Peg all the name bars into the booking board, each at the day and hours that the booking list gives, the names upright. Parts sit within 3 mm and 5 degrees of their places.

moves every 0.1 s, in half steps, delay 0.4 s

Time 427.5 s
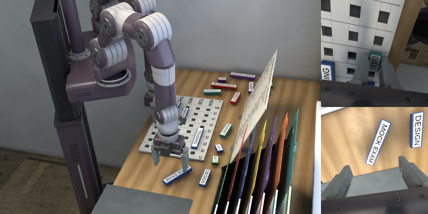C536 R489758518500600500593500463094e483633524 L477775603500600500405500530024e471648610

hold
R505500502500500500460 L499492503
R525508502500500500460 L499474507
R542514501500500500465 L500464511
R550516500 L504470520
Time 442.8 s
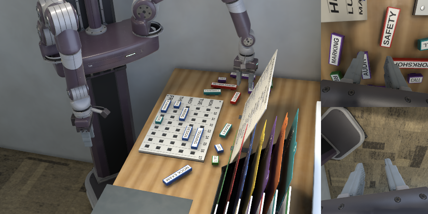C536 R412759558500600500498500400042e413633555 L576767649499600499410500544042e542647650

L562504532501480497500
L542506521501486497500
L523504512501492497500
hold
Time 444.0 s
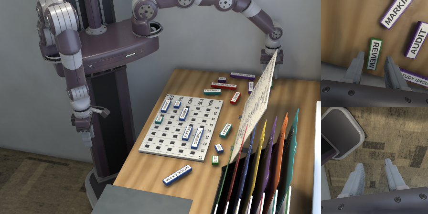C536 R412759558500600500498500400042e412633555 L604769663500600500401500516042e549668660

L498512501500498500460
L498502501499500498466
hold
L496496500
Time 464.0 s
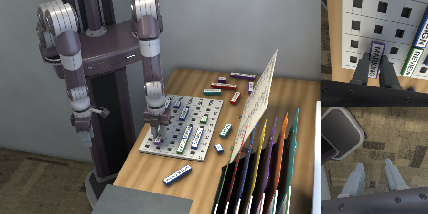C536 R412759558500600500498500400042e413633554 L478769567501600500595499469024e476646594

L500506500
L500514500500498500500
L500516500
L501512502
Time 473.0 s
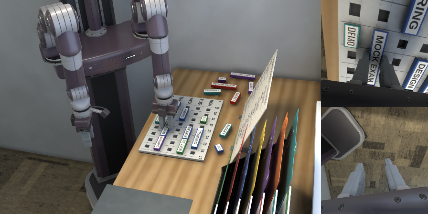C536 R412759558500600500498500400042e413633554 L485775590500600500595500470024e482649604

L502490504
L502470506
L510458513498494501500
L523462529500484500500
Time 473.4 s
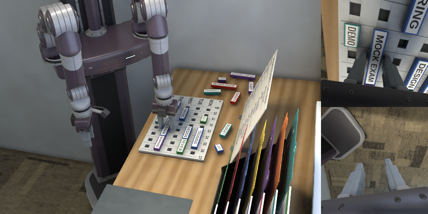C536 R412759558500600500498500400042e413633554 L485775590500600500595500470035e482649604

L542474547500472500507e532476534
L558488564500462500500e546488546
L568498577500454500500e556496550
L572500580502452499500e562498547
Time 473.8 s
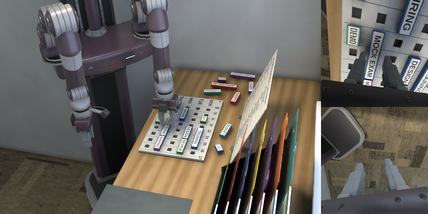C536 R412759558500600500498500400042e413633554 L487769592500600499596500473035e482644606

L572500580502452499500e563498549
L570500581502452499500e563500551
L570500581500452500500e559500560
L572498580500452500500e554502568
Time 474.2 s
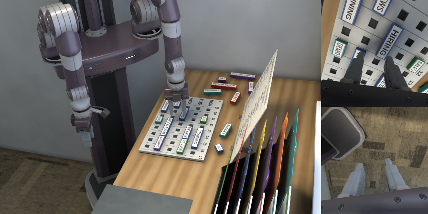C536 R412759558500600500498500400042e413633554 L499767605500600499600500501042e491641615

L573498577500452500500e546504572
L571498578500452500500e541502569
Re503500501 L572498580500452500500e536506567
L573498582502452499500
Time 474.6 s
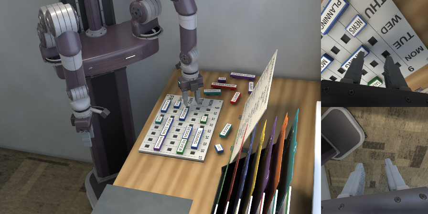C536 R412759558500600500498500400042e413633554 L514767622500600500594500535042e505640626

L573500582502452499500
L570500581504452498500
L568498577504454498500
L564498573502456499500
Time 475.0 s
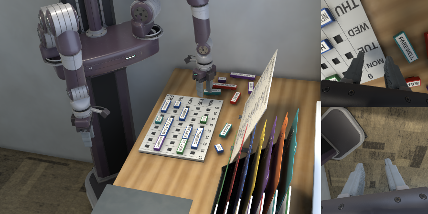C536 R412759558500600500498500400042e413633554 L530767638499600499576501565042e514641641

L552502560502460499500
L537506545504468498500
L521506528504478498500
L508502514
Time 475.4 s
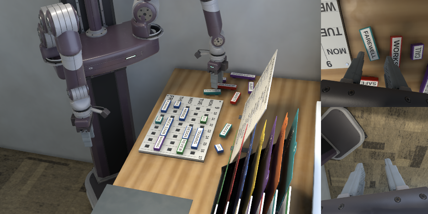C536 R412759558500600500498500400042e413633554 L545767654499600499550501586042e521643653

hold
L498498501
hold
L498510501
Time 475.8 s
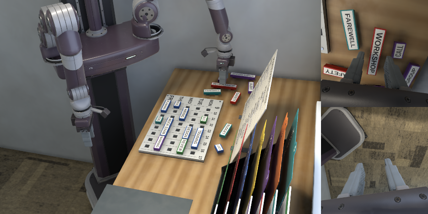C536 R412759558500600500498500400042e413633554 L552768662499600500532500595042e525646659

L496530502
L496540502
L496532500
L497518499499500498460
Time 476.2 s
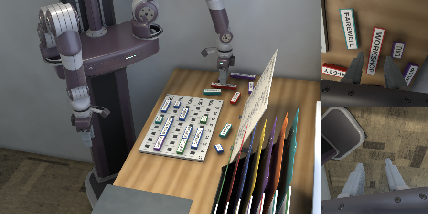C536 R412759558500600500498500400042e413633554 L552768662500600501532499595042e525646659

L498506501499500498460
L496500502499500498466
L496498502
L496488500
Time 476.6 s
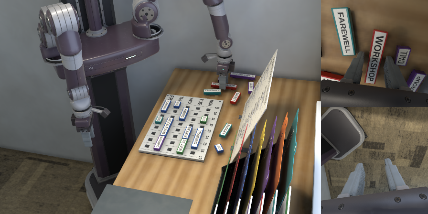C536 R412759558500600500498500400042e413633554 L552776662499600501532500595042e527652660

L497468497
L490454487500508500500
L474452470501528502500
L459462450500548500500
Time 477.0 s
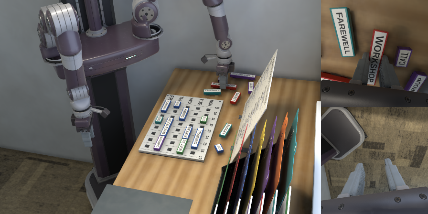C536 R412759558500600500498500400042e413633554 L552776662500600500532500595024e528653660

L446476430498564501500
L438488418499576503500
L437496414499580503500
L434498413498580501500
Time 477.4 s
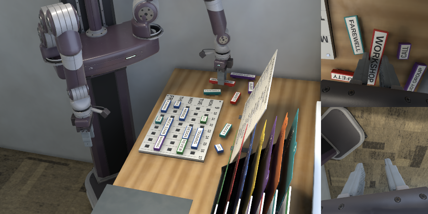C536 R412759558500600500498500400042e413633554 L547767656501600501549499587024e523644655

L432498414498578501500
L432498414498580501500
Re502500499 L434500413498580501500e457500436
L439504420499576503500e461504441
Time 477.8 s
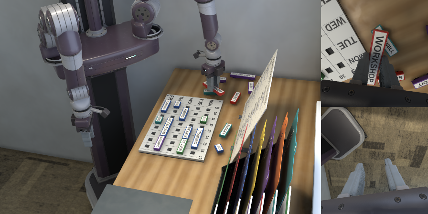C536 R412759558500600500498500400042e413633554 L536765640500600501584499554024e519641646

L449510433499564503500e471510449
Re500500500 L461518451496546502500e481518460
Re502500499 L477524473498526501500e492524475
L488522488498512501500
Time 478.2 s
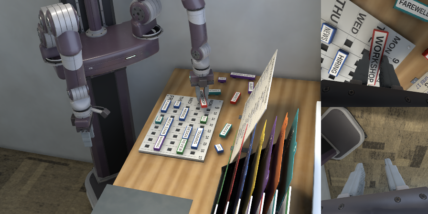C536 R412759558500600500498500400042e414633554 L523765622501600501600499500024e510640632

hold
hold
hold
hold
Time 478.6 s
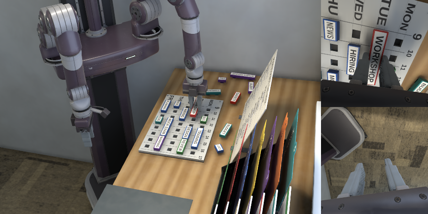C536 R412759558500600500498500400042e414633554 L516770613500600501596500471024e506643623

L500506500
L500514500
L500516500
L498514501
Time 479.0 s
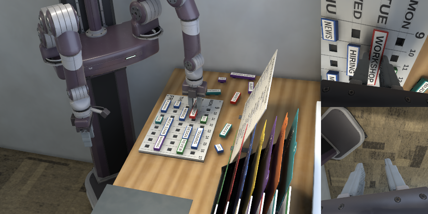C536 R412759558500600500498500400042e413633553 L516770612500600500595500470024e506645622

L498512501
L498510501
hold
L498502501
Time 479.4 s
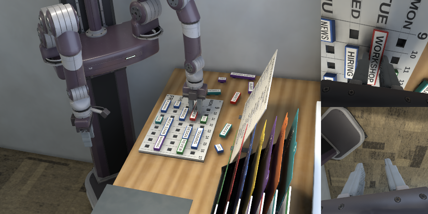C536 R412759558500600500498500400042e413633553 L516773612500600500595500470024e506647622

hold
hold
L499498503
hold
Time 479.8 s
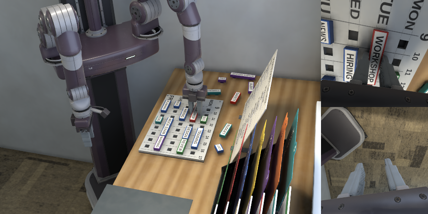C536 R412759558500600500498500400042e413633553 L516775612500600500595500470024e507649621

hold
hold
L500498500500500500511
hold
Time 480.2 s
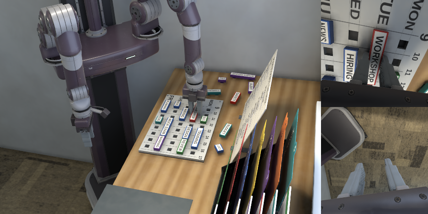C536 R412759558500600500498500400042e413633553 L516775612500600500595500470024e507649621

hold
hold
L499492503
L500474504
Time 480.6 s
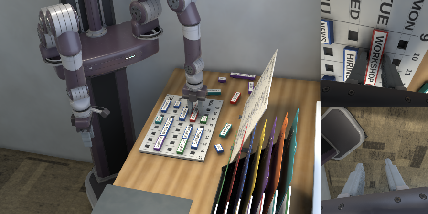C536 R412759558500600500498500400042e413633553 L516775612500600500595500470035e507649621

L507460510500496500500
L523462527500484500500
L540472546500470500531
L557486562500458500500
L567496575500450500500
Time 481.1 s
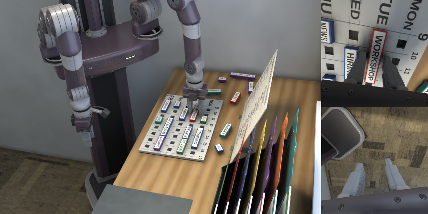C536 R412759558500600500498500400042e413633553 L516773612500600500595500470035e507647622

L570500581502448499500
L570498581502448499500
L570498581502448499500
L571498583502448499500
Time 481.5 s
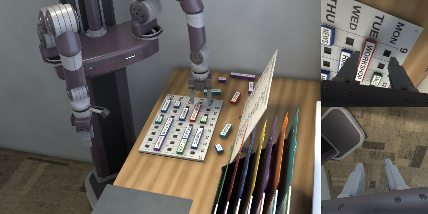C536 R412759558500600500498500400042e413633553 L524767621500600499599500489066e511642630

L570500581502448499500
L570500581502448499500
L570498581502448499500
L570498581504448498500
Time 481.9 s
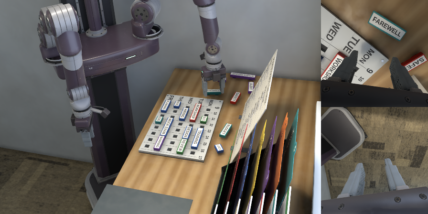C536 R412759558500600500498500400042e413633553 L540767637500600499596501527066e520643643

L571498583504448500500
L567498580502448499500
L562498573502450499500
L553502562502456499500
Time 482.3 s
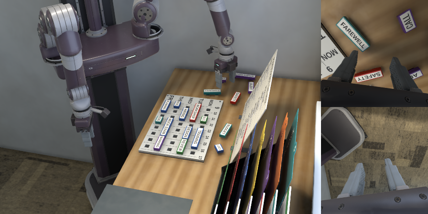C536 R412759558500600500498500400042e413633553 L554767654500600498580501560066e526646655

L540506546502466499500
L523506529502476499500
L510504513
L502500504501496497500
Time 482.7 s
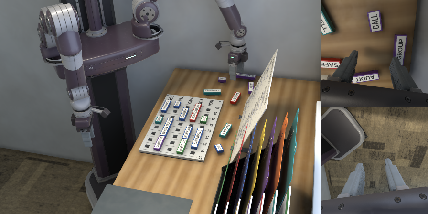C536 R412759558500600500498500400042e413633553 L569767670499600499552501585066e532651665

hold
hold
L496520502
L496540502
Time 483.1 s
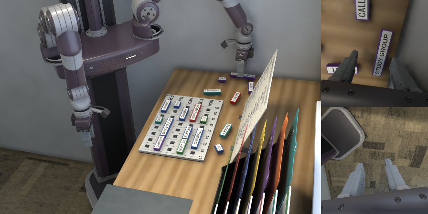C536 R412759558500600500498500400042e413633553 L575768677499600500536501593066e535655668

L496538502
L498524501
L498510501
hold
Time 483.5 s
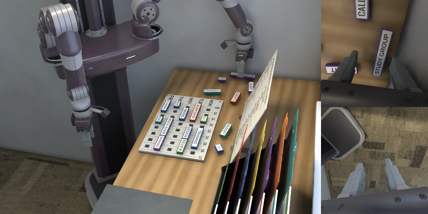C536 R412759558500600500498500400042e413633553 L575770677500600500535500594066e535656668

hold
L498498501500500500460
L498498501500500500460
L498498501500500500460
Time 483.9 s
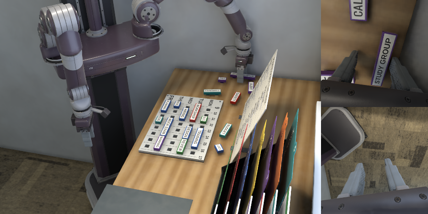C536 R412759558500600500498500400042e413633553 L575776677500600500535500594066e536661669

L496498502500500500474
L496494500
L495478498
L492458492500498500500
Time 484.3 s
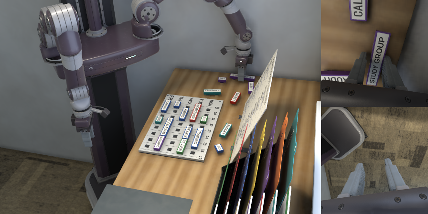C536 R412759558500600500498500400042e413633553 L575776677500600500535500594026e536661669

L479450476500490500500
L464456457500482500500
L445470434500472500500
L434482418498464501500
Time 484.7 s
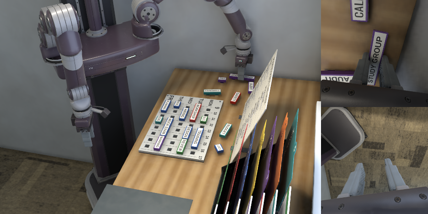C536 R412759558500600500498500400042e413633553 L575775677500600500535500594024e536660669

L429492411498462501500e470474445
L426496410498462501500e465484445
L426498410498460501500e467486444
L427498412498460501500
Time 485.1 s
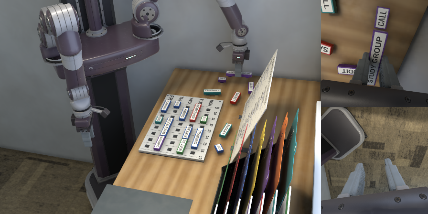C536 R412759558500600500498500400042e413633553 L568766668501600501523499597024e531649663

L427500412498460501500
L426500410498462501500
L426498410496462502500
L426498410496462502500
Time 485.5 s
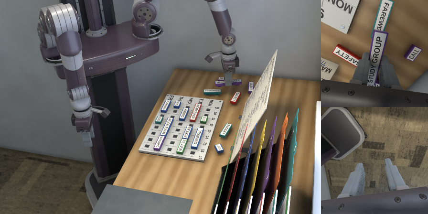C536 R412759558500600500498500400042e414633553 L553765649501600501495499600024e524644651

L429500411498460501500
L428500409498460501500
L426498410498462501500
L426498410496462502500
